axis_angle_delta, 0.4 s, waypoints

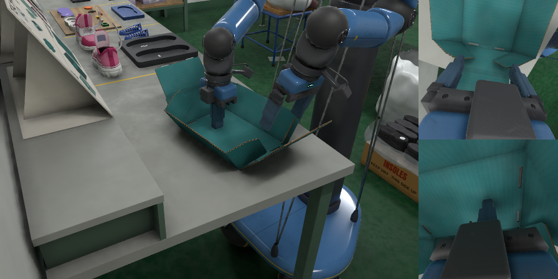R 412 6 15, 0 0 -100, 7 -100 0, 0. L 380 210 123, 9 -27 -96, -99 -7 -8, 94. Base. Camera 931 723 558, -47 -68 -56, -83 56 0

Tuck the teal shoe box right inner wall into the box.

right position: 0.0 0.0 -0.8; rotation: -0.41 -0.89 -0.21 0.5
left position: 0.3 0.2 -0.1; rotation: 0.07 0.79 0.61 0.2
base: 0.0 0.0 0.0
